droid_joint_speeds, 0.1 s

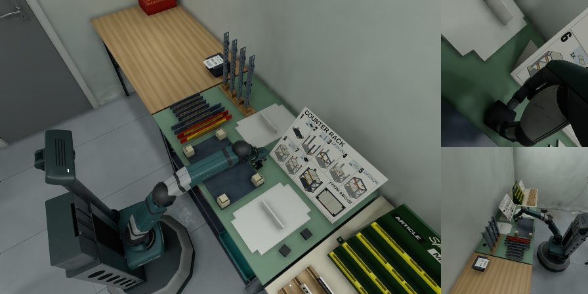R joints 0 28 51 63 -10, 709 14 852, 2 -11 -99, 99 15 0, 10, tips 15 28 123, 17 63 124, 6 44 64. Torso joints 194. Base. Camera 296 -445 1908, 23 49 -84, 91 -42 0

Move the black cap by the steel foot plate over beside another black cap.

[0.06, 0.09, -0.61, 0.50, 0.14, 1.00, 0.000, 0.000, 0.000, 0.003, -0.010, -0.009, 0.000, 0.000, 0.000, 0.000, 0.000, 0.000, 0.00]
